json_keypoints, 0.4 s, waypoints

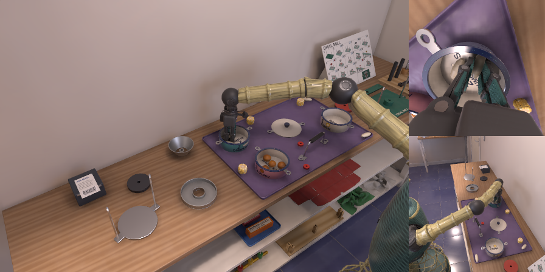R 942 28 37, -1 0 -100, 52 -85 0, 20. Base. Camera 134 975 1087, 55 -53 -65, -71 -71 -3
{"arm": {"points": [943.1, 27.9, 156.7, 931.6, 45.2, 36.7, 952.7, 10.7, 36.6]}, "base": [0.0, 0.0, 0.000]}

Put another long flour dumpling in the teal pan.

{"arm": {"points": [942.8, 27.5, 151.5, 929.8, 47.9, 31.6, 954.6, 7.3, 31.4]}, "base": [0.1, 0.0, 0.000]}
